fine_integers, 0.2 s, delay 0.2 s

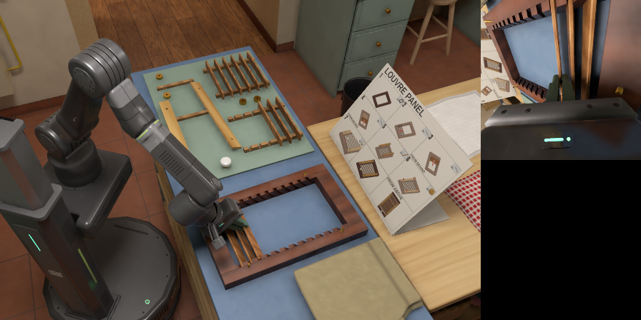R -41 -576 919, 40 -50 -77, -47 61 -64, 5. Base. Camera -695 -747 2001, 62 17 -76, 27 -96 0
-4065,-57570,91875,-8953,26070,-9459,481,0,0,0

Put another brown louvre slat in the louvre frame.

-3808,-57952,91263,-8951,26068,-9466,1981,6,3,1
